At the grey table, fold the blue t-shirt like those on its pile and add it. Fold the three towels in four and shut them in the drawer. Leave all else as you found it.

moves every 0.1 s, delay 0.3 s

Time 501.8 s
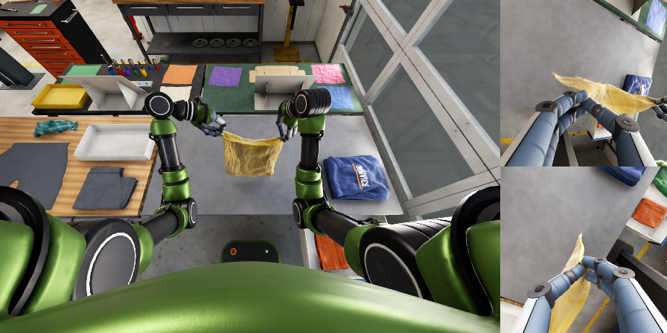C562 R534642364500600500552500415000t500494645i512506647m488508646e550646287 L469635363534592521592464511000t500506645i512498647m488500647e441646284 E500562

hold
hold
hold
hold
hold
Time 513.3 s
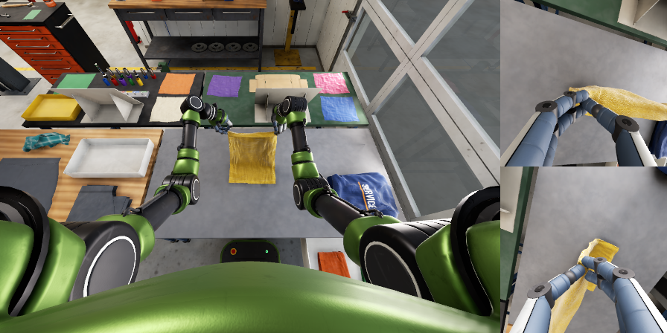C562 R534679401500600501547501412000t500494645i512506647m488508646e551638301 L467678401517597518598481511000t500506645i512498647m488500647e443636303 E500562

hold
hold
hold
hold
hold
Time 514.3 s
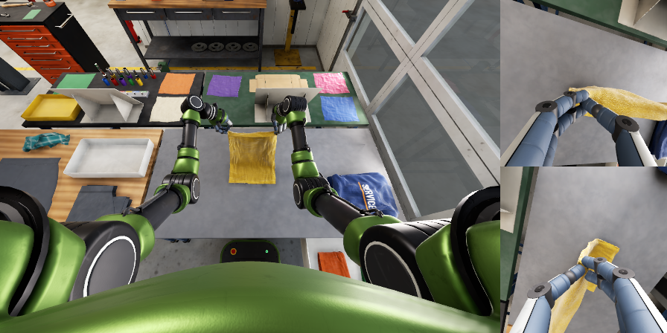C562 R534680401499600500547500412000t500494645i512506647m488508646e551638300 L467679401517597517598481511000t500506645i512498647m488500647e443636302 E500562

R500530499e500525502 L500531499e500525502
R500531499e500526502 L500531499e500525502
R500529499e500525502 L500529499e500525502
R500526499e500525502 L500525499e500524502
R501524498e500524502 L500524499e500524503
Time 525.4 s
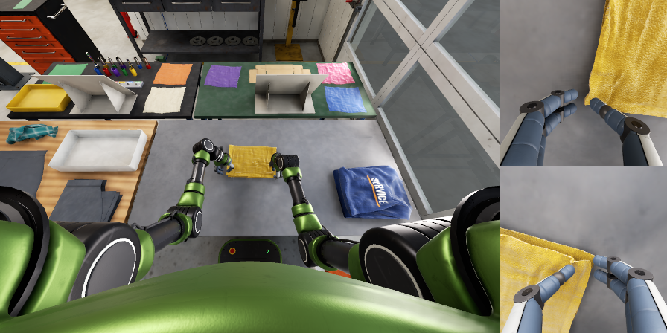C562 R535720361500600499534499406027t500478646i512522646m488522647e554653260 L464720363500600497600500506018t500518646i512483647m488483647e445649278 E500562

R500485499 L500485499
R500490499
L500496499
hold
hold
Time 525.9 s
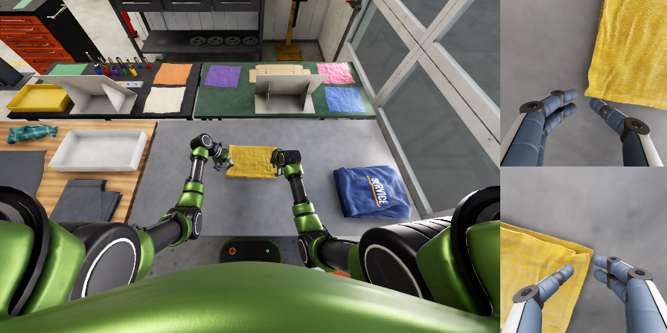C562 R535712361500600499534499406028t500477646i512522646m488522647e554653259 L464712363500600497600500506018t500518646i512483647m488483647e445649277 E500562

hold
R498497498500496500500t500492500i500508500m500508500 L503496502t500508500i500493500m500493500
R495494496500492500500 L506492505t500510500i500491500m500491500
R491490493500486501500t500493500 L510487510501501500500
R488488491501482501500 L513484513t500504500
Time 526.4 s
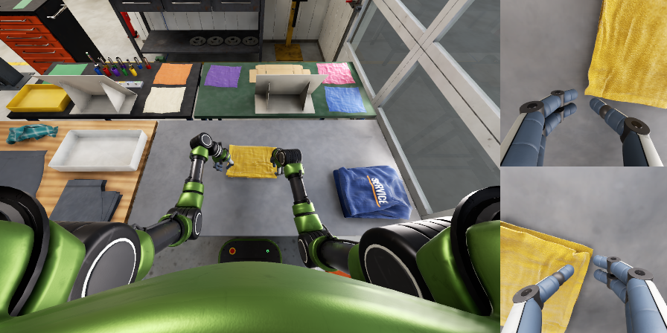C562 R535711361500600499535499406030t500476646i512523647m488523647e554653259 L464711363500600496600500506019t500519646i512482647m488482647e445649278 E500562

R487485491501479501500 L515481515502501500500
R486484491501478501500 L516481515
R486484490501478502500 L516480515
R486485490500477502500 L516480515501501500500
R486485490500477502500 L517481515
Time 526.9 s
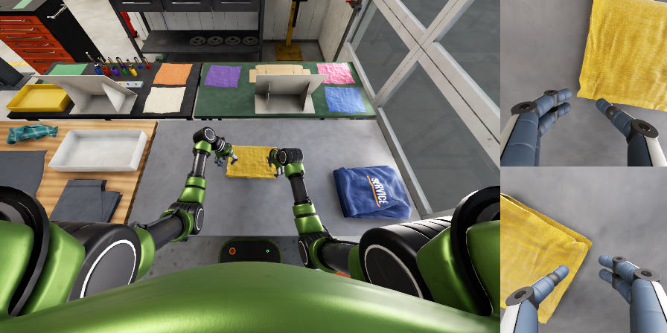C562 R530706358499600500558500418043t500469646i512530647m488530647e554654258 L469705369500600498600500505036t500527646i512474647m488474647e447647283 E500562

R484484490501477502500 L519481515502501500500
R482484489501478502500 L524483515501501501500
R480484487501478502500 L529484514501502502500
R479484486501478502500 L535485513501502503500
R478484486501478503500 L538487512500502504500
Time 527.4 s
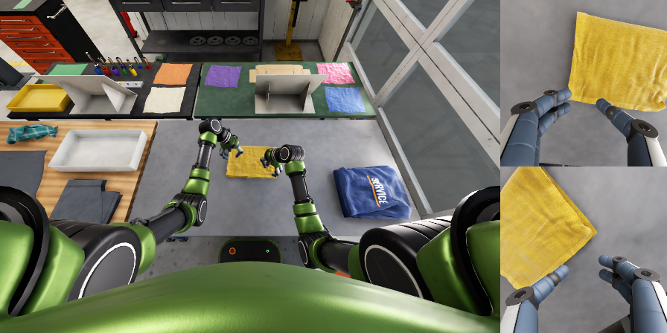C562 R524700354497600500581503442044t500469646i512530647m488530647e554654258 L477697376499600499600501504036t500527646i512474647m488474647e450644289 E500562

R477484486501478503500 L540487512500503504500
R476485485501478503500 L540487512500503504500
R475485485501478503500 L541487512500503503500
R476485486501478503500 L539487511500502503500
R479487488501481503500 L534489509500502503500
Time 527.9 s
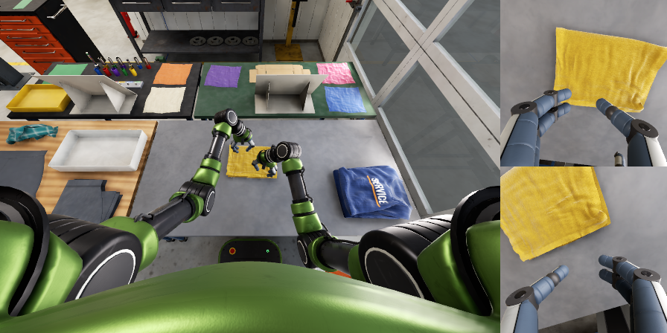C562 R514693348494600500595506471044t500469646i512530647m488530647e553653259 L492692382494600499600506500036t500527646i512474647m488474647e457639298 E500562

R484490490501486502500 L526492507501502503500
R490493493500491501500 L516495504
R495496496500496501500
hold
hold
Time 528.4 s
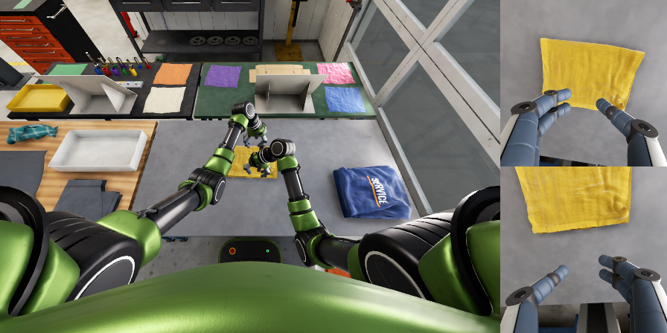C562 R506689344490600500599510496044t500469646i512530647m488530647e551653261 L506688386489599500599511497036t500527646i512474647m488474647e465632304 E500562

hold
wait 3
L499498499
hold
hold
hold
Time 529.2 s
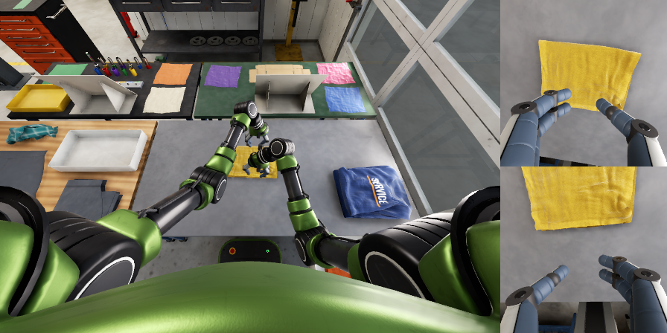C562 R506688343490599500599510497044t500469646i512530647m488530647e551653261 L506688386489599500599511497036t500527646i512474647m488474647e465632305 E500562

B501499500
B505493500
B513481500
B522467500
B528458501
L507502502 B531455501
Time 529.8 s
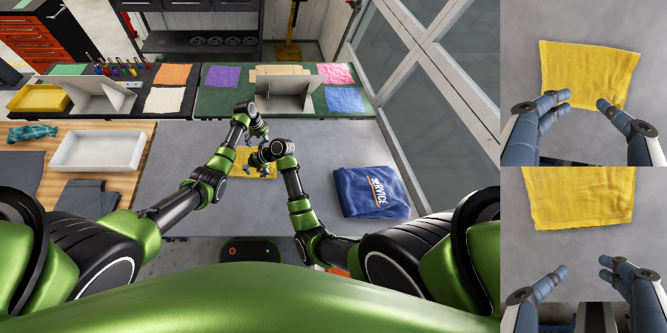C562 R506688344490600500599510497044t500469646i512530647m488530647e555653264 L507687387490599500599510497036t500527646i512474647m488474647e469632307 E500562

B530457500
B525464500
B516475500
B507489500
hold
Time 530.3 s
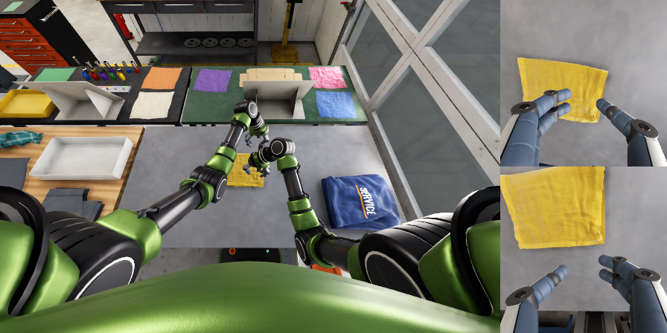C562 R505689343489599499599511497044t500469646i512530647m488530647e551653261 L505688385489599500599511497036t500527646i512474647m488474647e465632304 E500562

L496497496500500499500
hold
hold
R504501503
L502501501
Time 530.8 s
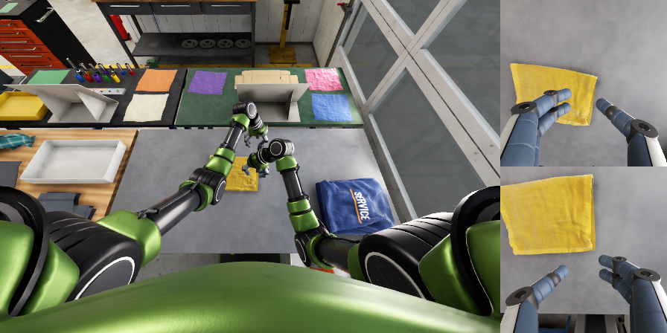C562 R506688343490599500599510497044t500469646i512530647m488530647e552653262 L506687386490599500599510497036t500527646i512474647m488474647e466632305 E500562

hold
hold
hold
hold
hold
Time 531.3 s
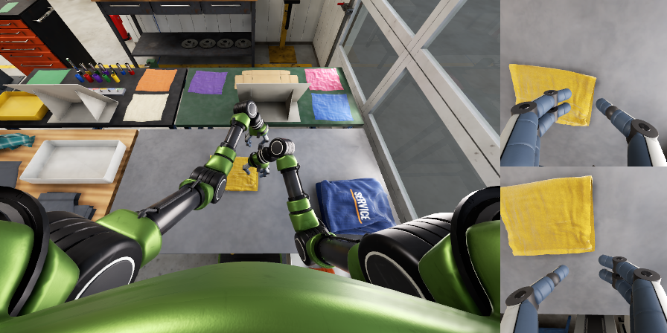C562 R505688343489599500599511497044t500469646i512530647m488530647e551653261 L506688386490599500599510497036t500527646i512474647m488474647e465632304 E500562

hold
hold
R500503499e500504501 L500503499e500503501
R499510498e500511501 L499510498e500510501
R499519498e500519501 L499519498e500518501
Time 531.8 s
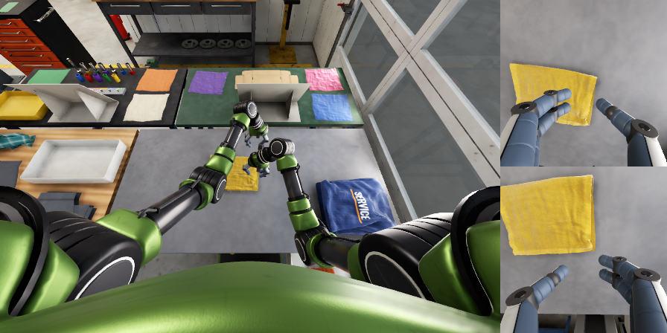C562 R506688344490599500599510497044t500469646i512530647m488530647e551653262 L506688386490599500599510497036t500527646i512474647m488474647e465632305 E500562

R500527499e500524501 L499527499e500523501
R500532499e500526501 L500532499e500525502
R500531499e500527501 L500530499e500525502
R500528499e500526501 L500528499e500525501
R500525499e500526502 L500524499e500525501
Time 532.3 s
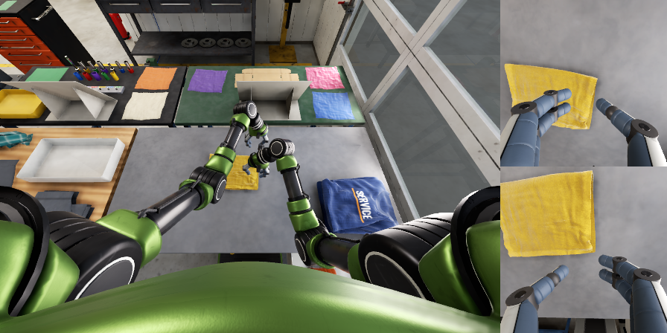C562 R506689344490599500599510497044t500469646i512530647m488530647e552654261 L506689386490599500599510497036t500527646i512474647m488474647e465633305 E500562

R500525499e500526502 L500524499e500525502
R499525499e500526502 L500524499e500525502
R499523499e499526502 L500523499e500525501
R499518499e499525503 L499518499e500524501
hold
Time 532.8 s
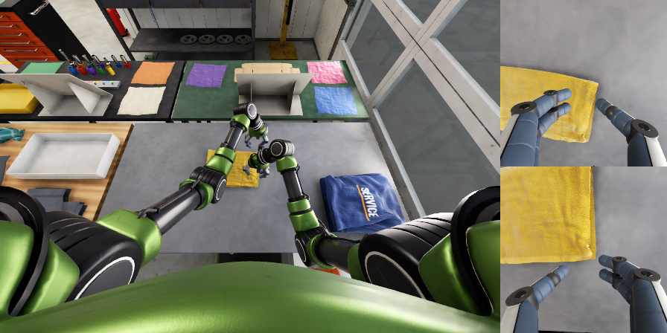C562 R506690343490599500599510497044t500469646i512530647m488530647e552654261 L506690386490599500599510497036t500527646i512474647m488474647e465633305 E500562

R500503499
hold
hold
hold
R500501499 L500501499
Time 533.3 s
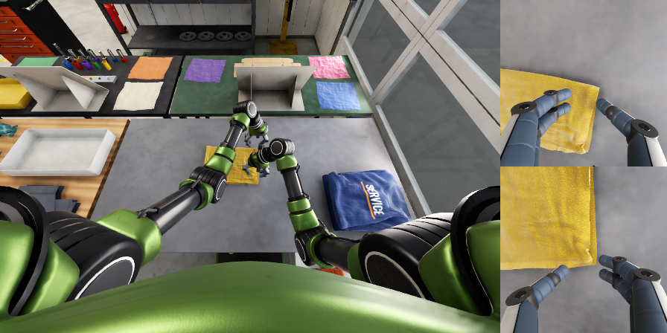C562 R506688343490599500599510497044t500469646i512530647m488530647e551653261 L506688386490599500599510497036t500527646i512474647m488474647e465632305 E500562

R500504499 L501504498
R500509498 L501509496
R500515497500501500500 L502515493500500501500
R500520496 L503521491
R499523496 L504524491
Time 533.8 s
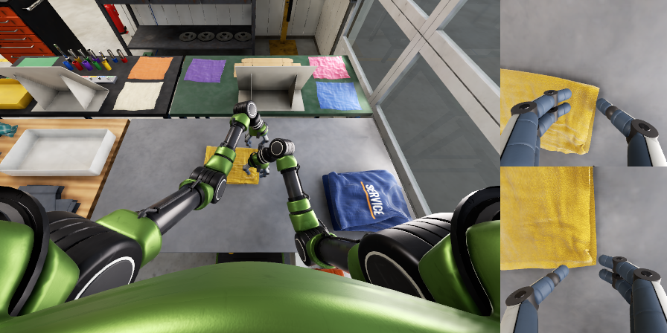C562 R506689343490599500599510497044t500469646i512530647m488530647e552653261 L506689386490599500599510497036t500527646i512474647m488474647e465632305 E500562

R499524496500501500500 L503524491500500501500
R499521496 L503520492
R500516497 L502516494
R500509498 L501509496
hold
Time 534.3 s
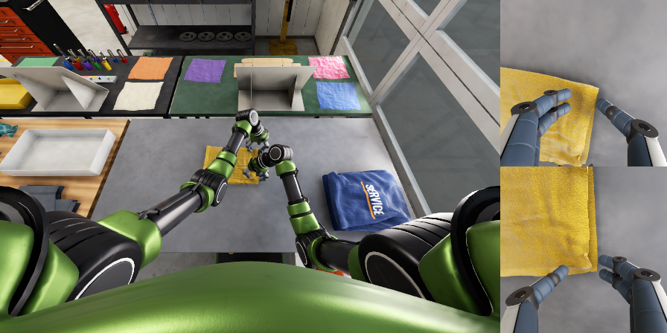C562 R506699342490599499599510495044t500469646i512530647m488530647e552653259 L507699383488599499599512497036t500527646i512474647m488474647e466633303 E500562

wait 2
L500500499
R500501499 L500501499
R499502499 L499503499
R499503499 L499504499
R499503499 L499504499
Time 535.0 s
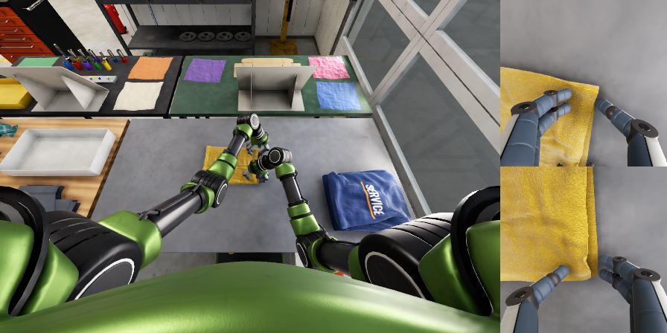C562 R506701342490599500599510495044t500469646i512530647m488530647e552654258 L508701382488599500599512497036t500527646i512474647m488474647e466634302 E500562

R499504499 L499504499
R499504499 L499504499
R499504499 Lm500500499
R499504499 L499503499
Lt500501500
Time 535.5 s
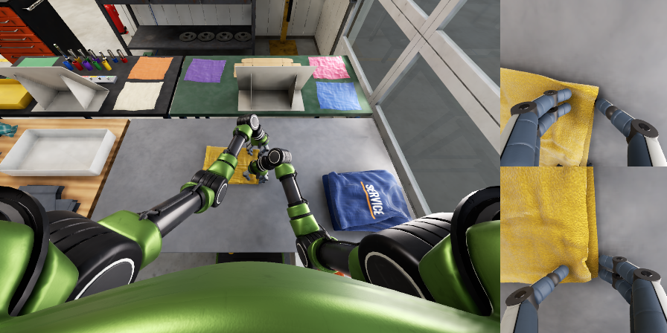C562 R505703342490599500599510495043t500469646i512530646m488530647e552654258 L508702382488599500599512497036t500527646i512474647m488474647e466633303 E500562

Rt500499499
R500504499
Ri500500501
Rt500499500
hold
R499504499t500503501i500496501m500496501 Lt500496500i500505500m500504500
R497503499t500504501 L497503499
R496502499m500496500 L496502499t500496500
R495502499t500505500i500495500m500495500 L496502499t500496500i500505500m500504500
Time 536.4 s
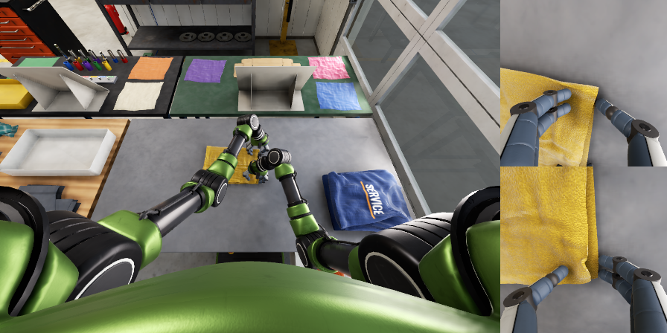C562 R506703343490600500599510495043t500469645i512529646m488529646e552654259 L508703383488599500599512497035t500526645i512474647m488474646e466633303 E500562

R495502499t500505500i500495500m500495500 L496502499t500496500i500504500m500504500
R495502499t500505500i500495500m500495500 L496502499t500496500i500504500
R496502499t500505500i500495500m500495500 L496502498t500496500i500504500m500504500
R496502499t500505500i500495500m500495500 L496502498t500496501i500504501m500503501
R496502499t500505500i500495500m500495500 L496502499t500496501m500503501
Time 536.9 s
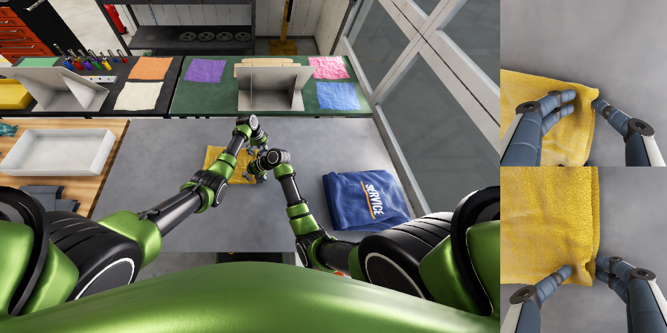C562 R504703342490599500599510495030t500476645i512523646m488523647e552654259 L507703382488599500599512497023t500520645i512481646m488480646e466634303 E500562

R496502499t500505500i500495500m500495500 L496502499t500495500i500504501m500503501
R496502499t500505500i500495500m500495500 L496503499t500494499i500505500m500504500
R496502499t500504500i500495500m500495500 L496503498t500494499i500505500m500505500
R497502499t500504500i500495500m500495500 L496503498500500500500t500494500i500505500m500505500
R497503499t500504500i500495500m500495500 L496503499t500495500i500505500
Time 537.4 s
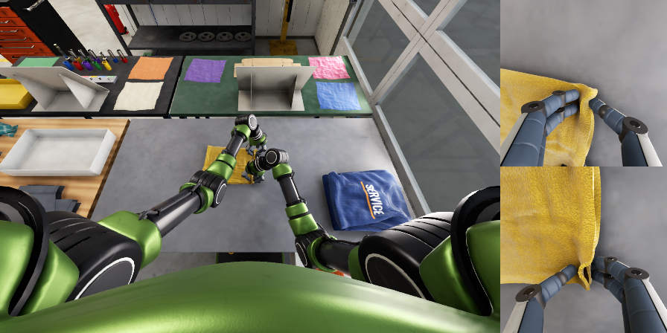C562 R502703342489599500599511495017t500483645i512517647m488516647e552653259 L505703383488599500599512497012t500515646i512486647m488485646e465634303 E500562

R496503499t500504501i500494500m500494500 L496503499t500494500i500505500m500505500
R496502499t500499500i500494499m500494499 L496503499t500499499i500500499m500505500
R496502499t500499500i500493499m500493499 L496503499m500506500
R497503499i500492499m500492499 Lm500507499
Lt500496498m500502499
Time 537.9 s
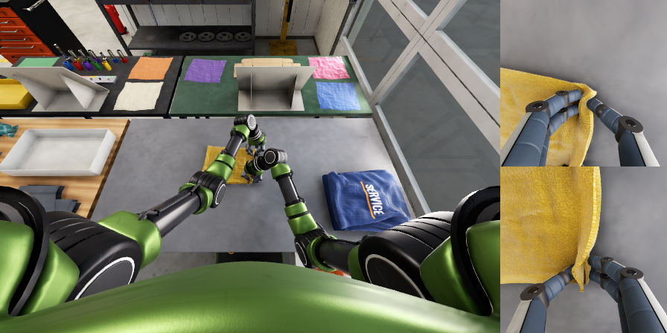C562 R501703343489599500599511495010t500486646i512514648m488512648e551653260 L504702383488599500599512497007t500513647i512489647m488489647e464634303 E500562

Ri500493499m500493499 L498504498t500486495i500507498m500508496
R500503499t500501500i500492499m500492499 Lt500477490i500514495m500515493
Ri500492499m500492499 L498503498t500472485i500519492m500520490
Rt500503499i500496498m500496498 Lt500474485
Rt500513495i500489495m500490495
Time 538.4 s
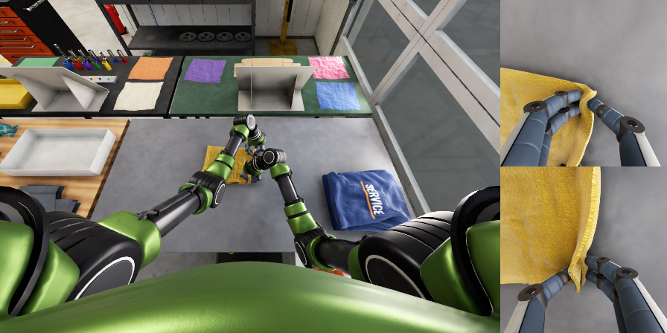C562 R500703343489599500599511495009t500482646i512509648m488507648e551653260 L504703383488599500599512497005t500511646i512489646m488491646e464634302 E500562

Rt500523490i500482491m500483491
Rt500528486i500478488m500479488
hold
Ri500481490
hold
R500502499 L499502499
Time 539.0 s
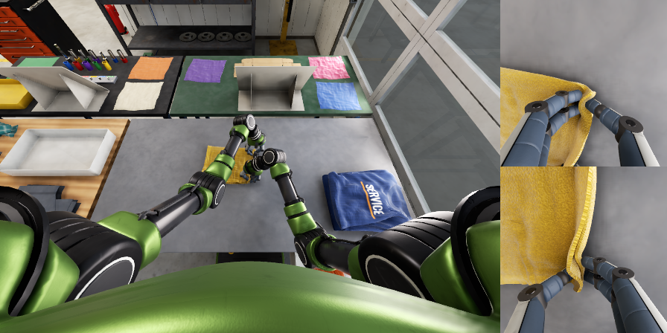C562 R500703343489599500599511495003t500484645i512504646m488504647e551653260 L504703382488599500599512497003t500510645i512489645m488491646e464635302 E500562

R500499499 L498499499
R499494498500500499500 L497494499500499499500
R498488498500500498500 L495489499500499498500
R497483498500499498500 L494483500500499497500
R497479498500499497500 L493479499500499497500
R497479498 L494479499500499497500
R497482498500499498500 L495482499
R498486499 L496486500500499498500
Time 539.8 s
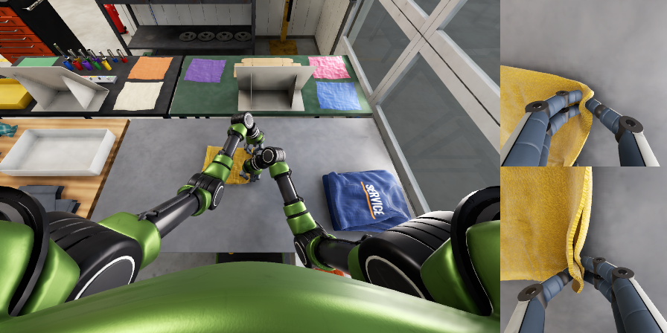C562 R499698342491600500600509496002t500484645i512504646m488504647e551653260 L502698382490600500600510498003t500510645i512490645m488491646e463636300 E500562

hold
R499496500 L498496499
hold
hold
hold
